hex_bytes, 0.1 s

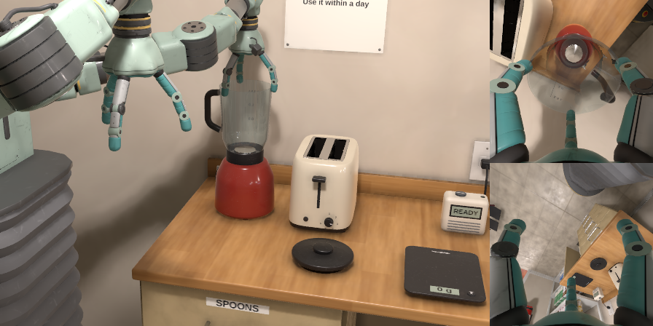R -173 312 996, 0 100 0, 24 0 97, 142, tips 0 -82 147, 71 41 147, -71 41 147. L 9 397 1648, 2 100 5, -69 5 -72, 130, tips 0 79 146, 62 -36 147, -58 -35 148. Camera 753, 0 35 94, 100 -1 0

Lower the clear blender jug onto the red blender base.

8008008008008008000008008008008008008008008008008008008008008008001308008217F781C7EA7F97E47EA7F9
